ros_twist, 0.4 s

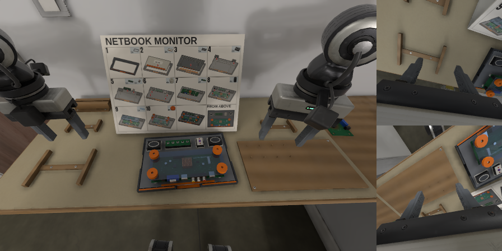R 350 -196 983, 0 0 -100, 19 98 0, 71. L 338 326 964, 0 0 -100, 15 -99 0, 70. Base. Head 4 47. Camera 119 5 1255, 68 4 -73, 7 -100 0

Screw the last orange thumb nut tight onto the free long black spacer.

finished: true
